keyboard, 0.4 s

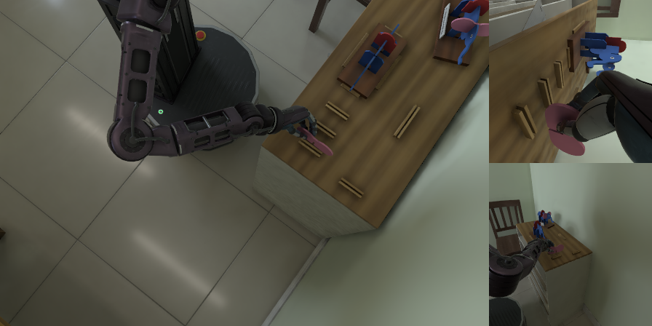R 172 1074 305, 59 68 -44, 60 0 80, 2, tips 12 30 105, 18 43 106, 3 46 105, -11 42 103, -23 42 92. Base. Camera 1948, 1 98 21, 100 -1 0

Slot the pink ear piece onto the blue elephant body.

> d38 r38 w52 k1 q1 x2
